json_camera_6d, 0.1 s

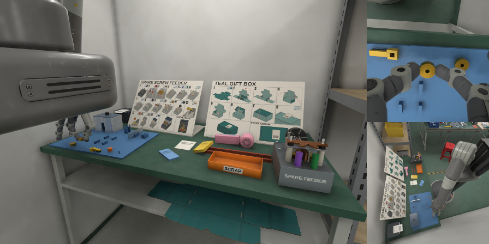R -429 59 794, 2 97 26, -94 -8 35, 20, tips 0 -24 175, 30 95 177, 0 20 178, -30 95 176. Base. Camera 1130, -1 -96 -27
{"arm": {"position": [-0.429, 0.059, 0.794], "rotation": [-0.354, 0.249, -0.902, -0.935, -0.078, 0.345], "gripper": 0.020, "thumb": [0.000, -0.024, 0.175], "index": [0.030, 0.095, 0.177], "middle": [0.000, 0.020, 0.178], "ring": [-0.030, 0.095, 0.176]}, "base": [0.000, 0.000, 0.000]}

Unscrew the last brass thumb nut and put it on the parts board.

{"arm": {"position": [-0.431, 0.081, 0.801], "rotation": [-0.352, 0.254, -0.901, -0.936, -0.085, 0.342], "gripper": 0.006, "thumb": [0.000, -0.012, 0.172], "index": [0.030, 0.094, 0.177], "middle": [0.000, 0.004, 0.172], "ring": [-0.030, 0.096, 0.176]}, "base": [0.000, 0.000, 0.000]}
